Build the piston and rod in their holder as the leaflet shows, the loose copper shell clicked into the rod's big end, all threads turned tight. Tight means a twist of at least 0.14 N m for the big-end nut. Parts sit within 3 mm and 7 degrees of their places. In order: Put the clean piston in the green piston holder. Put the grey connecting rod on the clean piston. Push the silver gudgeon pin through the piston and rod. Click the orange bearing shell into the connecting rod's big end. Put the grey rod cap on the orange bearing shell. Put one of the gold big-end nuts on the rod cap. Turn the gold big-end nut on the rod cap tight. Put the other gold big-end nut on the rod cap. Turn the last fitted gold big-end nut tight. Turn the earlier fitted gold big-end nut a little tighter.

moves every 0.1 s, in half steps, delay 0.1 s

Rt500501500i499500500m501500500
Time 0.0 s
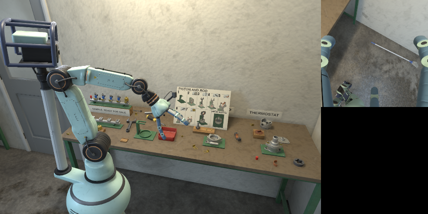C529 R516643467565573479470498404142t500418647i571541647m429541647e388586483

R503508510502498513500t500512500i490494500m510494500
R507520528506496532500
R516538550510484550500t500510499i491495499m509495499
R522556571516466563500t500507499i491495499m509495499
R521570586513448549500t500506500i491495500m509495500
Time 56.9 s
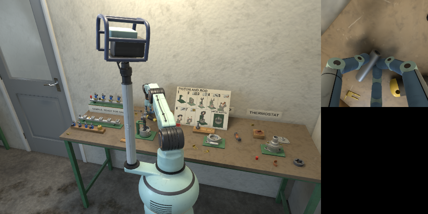C529 R471741668505598519508518402011t500481646i506510642m494509642e488657575

R522454461524508510500
R527454459529510514500
R532458444528514518500
R539462418524520521500
R541468400514526522500
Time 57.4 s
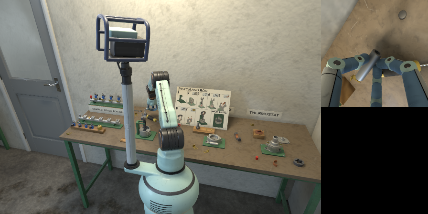C529 R478728657496591541495541409011t500481646i506510642m494509642e495623562

R538478391500528519500
R533488389489528513500
R529496387482524509500
R525502386478520503500
R521504386475514498500
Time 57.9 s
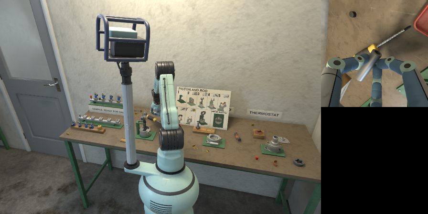C529 R487723626494592540468536413011t500481646i506510642m494510642e502602544

R516508387477506492500
R512512386477500488500
R510516387478494484500
R508520386479490480500
R504530404483490481500
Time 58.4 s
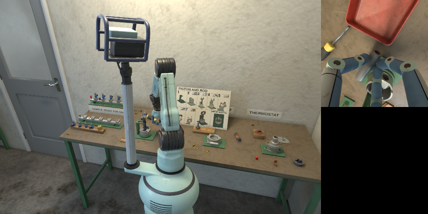C529 R491725595504597522469523408011t500481646i506510642m494509642e503594531

R498546438488492485500
R494550468
R493544489497498497500
R494530498498498499500
hold
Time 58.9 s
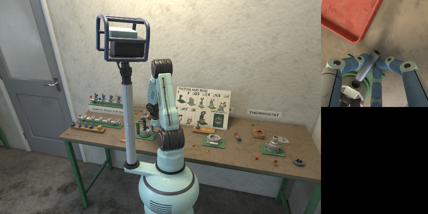C529 R490736583512598516475518405011t500481646i506510642m494510642e499596534

R500502500
hold
hold
R497498501499500502500
R493498502501502504500
R490498503502504507500
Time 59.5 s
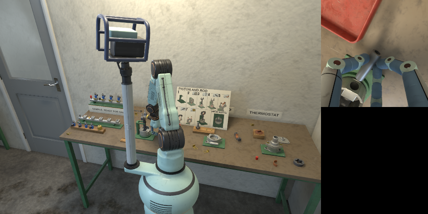C529 R489737583511598515475517405011t500481646i506510642m494510642e498597536

R491498501502502507500
R491496501502502505500
R489496502502502505500
R489498502501502504500
R489500502
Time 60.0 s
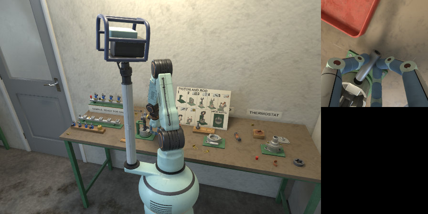C529 R486736583506598517472518406011t500481646i506510642m494510642e499597535

R489500502
R500500500
hold
Rt500512494i486491490m514491490
Rm514493491
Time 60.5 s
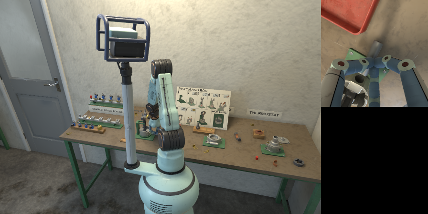C529 R485736584505598517471518406000t500492641i506503640m494503640e498597535

hold
Rt500511494i485492490m514492490
Rm515492490
Ri485492491m514492491
Rt500493505i508505506m492505506
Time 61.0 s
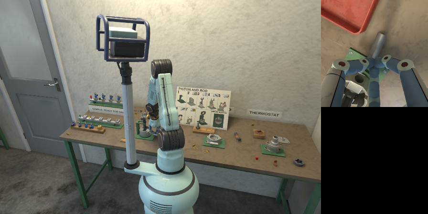C529 R485736583505598517471518406000t500492642i505502641m495502641e498597535

R502500505t500490505i511506506m489506506
R506502513496500499500t500484504i516509505m484509505
R510504519494500498500t500481501i518510502m482510502
R510504520494500500500t500484500i515509500m485509500
R509504518493500502500i509506500
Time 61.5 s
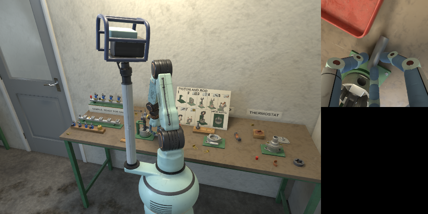C529 R487737586506599515472516405030t500476647i520511647m480511647e499598537

R508506520493498502500m491505501
R510506520493498502500t500499500i501501500m493505502
R510506520495498502500m493504502
R512508521495498502500t500501500m493503502
R510510519494498504500m494504502
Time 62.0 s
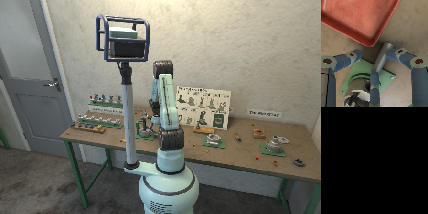C529 R489737591503600509472509404049t500466647i529516647m473516645e501600541

R514510515
R515506512498500499500m496504503
R516502510m499501501
R516500508500500500500m503498500
R516500508m504497499
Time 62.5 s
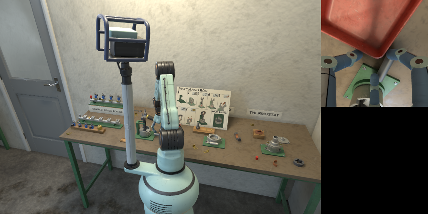C529 R493739595501600505473505404053t500467647i529516647m467519648e503603544

R516500508
R516500508
R514500507t500499500
R513500505m501500500
R513500505
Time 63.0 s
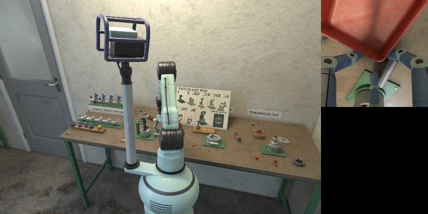C529 R497739597501600505473505404050t500467647i529517647m471517647e505603545

R499494496
R480486478499498502500
R473482457497496508500
R477482439498496512500
R486484442498496512500
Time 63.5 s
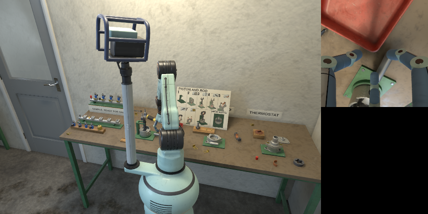C529 R495736592499600504474504403050t500467647i529517647m471517647e505600541

R492488457497496509500
R493494476498498506500
R496498492
hold
R500500500
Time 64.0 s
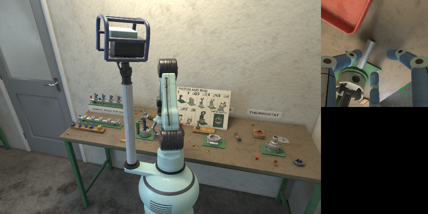C529 R493733583492600503477501403050t500467647i529517647m471517647e506596535

hold
R501510504499502502500
R504526512501504503500
R504534514501504503500
R501532509
R501528503500502500500
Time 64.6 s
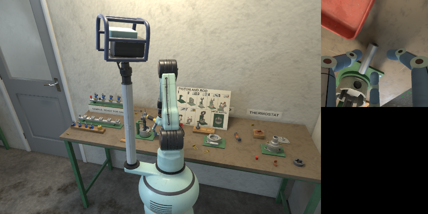C529 R493738584490599504474501403050t500467647i529517647m471517647e506599539

R500526500
R500518500
hold
hold
Rt500503500i498499500m502499500
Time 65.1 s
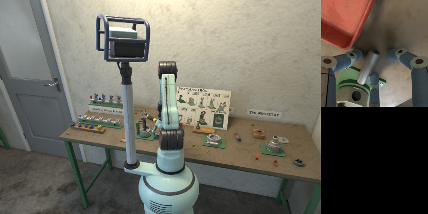C529 R493743585490599504473501404050t500467647i529517647m471517647e506602544

Rt500512500i490494500m511494500
Rt500512500i490494500
Rt500513500i489494500m511493500
Rt500502499i496498499m503498499
Rt500508496i490494495m511493494
Rt500516491i483489488m519487487
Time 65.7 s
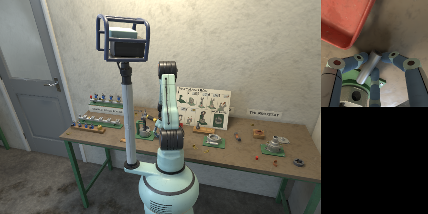C529 R493743585490599504474501404027t500478648i518511647m482512648e506602544

Rt500520489i480487486m521486485
R500500500t500520489i486488490m513488490
Rt500521489i487488491m513488491
hold
hold
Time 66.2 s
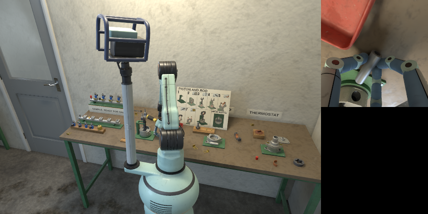C529 R493744585490599504473501404012t500479646i507509640m494509640e506602544

R496484499499500497500
R491470497498500495500
R478470497495500490500
R472480496495500485500
R481490500
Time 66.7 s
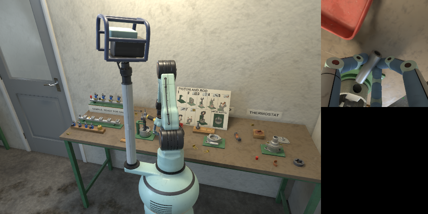C529 R491739584494600502474500404012t500479646i506509641m495509641e504600541

R494496500499500497500
hold
hold
R498500499
R496500501501502503500
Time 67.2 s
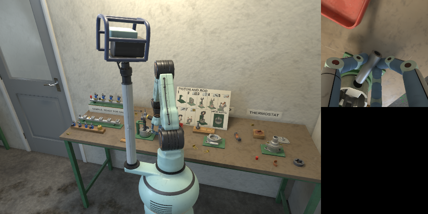C529 R488738584499600500474500404012t500479646i506509641m495509641e502600540

R491500501
R489500500501502504500
R489500500501502504500
R490498503
R489498502
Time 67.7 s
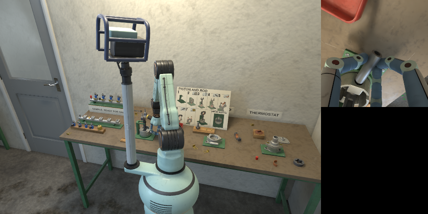C529 R486738584496600501472500404012t500479646i506509641m495509641e501600540

R489500502
R489500502
R489500502
R489500502
R491500501
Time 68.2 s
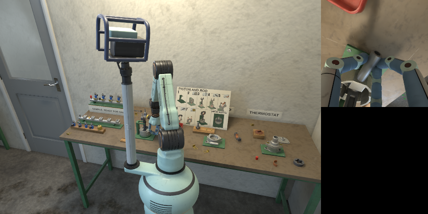C529 R483738585496600501472500404012t500479646i506509641m495509641e500600540

Rt500521490m512487490
hold
hold
Rt500520490i490490492m511490492
Rt500510495i499496499m501496499
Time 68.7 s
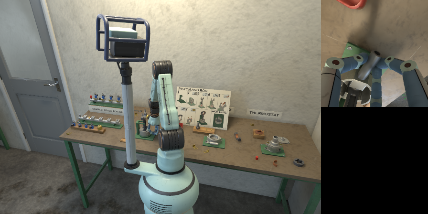C529 R482738585496600501472500404012t500479646i506508641m495508641e499600541

Rt500498499i512503504m488504504
Rt500493500i517506505m482507505
Rt500493500i518506505m481507505
Rt500495501i513504503m488503503
Rt500499501i504501501m496500501
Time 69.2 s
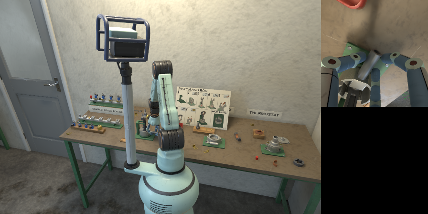C529 R482738585496600501472500404035t500473646i521513646m480514646e499600541

hold
R502494501t500501500
R506480500
R510470497
R510472497
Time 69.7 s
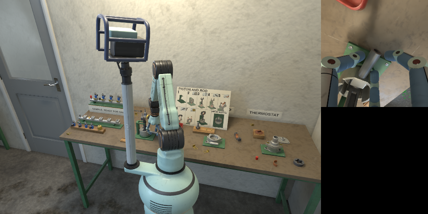C529 R482736585496600501472500404041t500472647i525514647m475514647e500599539

R507480498
hold
R500498500
hold
hold
R502500501499510502500t500505500i495497500m505497500
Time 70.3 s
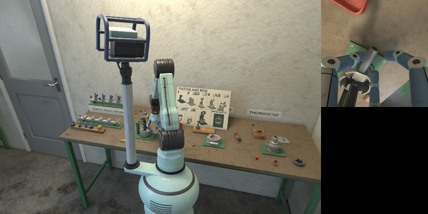C529 R484731585496600501472500404041t500472647i525514647m475514647e501597536

R504500499496522505500
R508500501495534509500t500505500m505497500
R510500501494544511500t500505500i495497500m505497500
R511500500492552512500t500505500i495497500m505497500
R513502498489560513500t500505500i495497500m505497500
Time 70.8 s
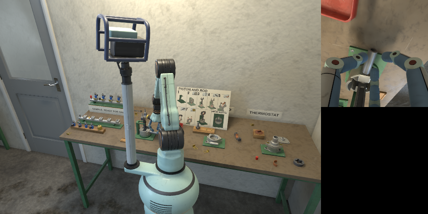C529 R485731585490600500449495414028t500479647i520511647m481511647e503597536

R515502499489564513500t500505500i495497500m505497500
R515500499489566513500t500505500i495497500m505497500
R513500498491566514500t500505500i495497500m505497500
R513500498491566514500t500505500i495497500m505497500
R513500498489564513500t500505500i495497500m505497500
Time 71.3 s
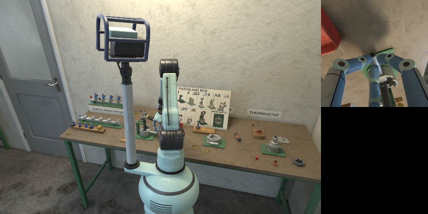C529 R489731584477597500411479459011t500487647i512507647m488507647e508597536

R513502500489562513500t500505500i495497500m505497500
R513504500490560511500t500505499i495497499m505497499
R511508500492552510500t500502499i497498498m503498498
R506514500495536509500t500504498i494497497m506496497
R503520499496520505500i494497497m506496497
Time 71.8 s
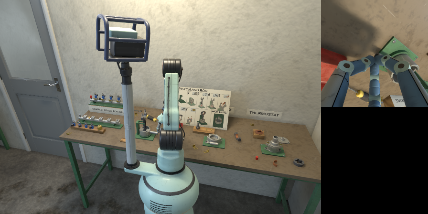C529 R492732584468594508407467516000t500492647i507504647m493504648e512597536

R500524500t500504498
R500524500m506497497
R500516500
hold
hold
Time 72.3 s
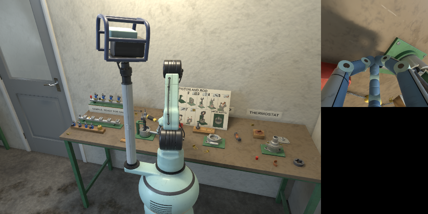C529 R492738584467594509409466525000t500492647i507504647m494504647e513600540

hold
R497498501
R492498504501500503500
R490498505
R489498502501500503500
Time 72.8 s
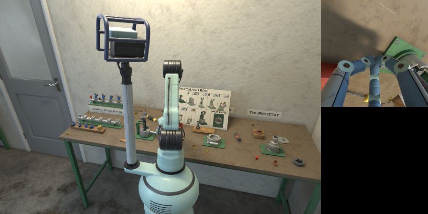C529 R491738585466594509410465525000t500492647i507504647m494504647e513600540

R489498502501500504500
R489500502502500505500
R490500505502500505500
R488500504500500506500
R489500502500500506500
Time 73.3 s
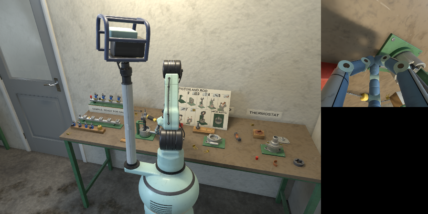C529 R488737585462592511411461524000t500492647i507503647m494503647e512600541

R489500502502500505500
R490500503502500505500
R490500503502500507500
R490500503502500507500
R489500502502500507500
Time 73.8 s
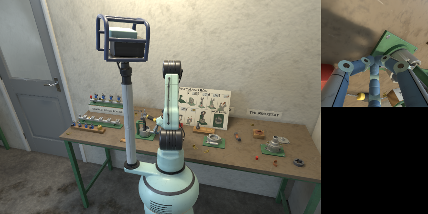C529 R485737586457589512414455524000t500492647i507503647m494503647e513601542

R489500502502500505500
R490500503502500505500
R490500503502500507500
R490500503502500507500
R490500503501500504500i495497497m505497497
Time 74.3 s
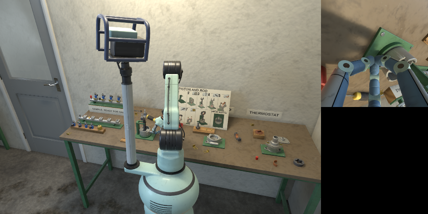C529 R482737587452587513416450523000t500492647i507503647m494503647e513602544

R489500502501500504500
R488500504502500507500
R489500502502500507500
R490500503502502505500
R490500503502500505500
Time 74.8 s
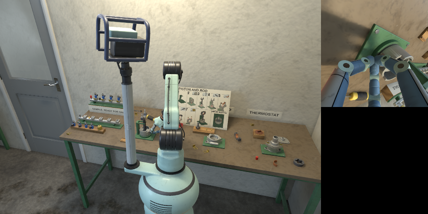C529 R479737588447584514419446522000t500492647i507503647m494503647e513603545

R490500503501500504500
R490500503501500504500
hold
hold
hold
R519488494
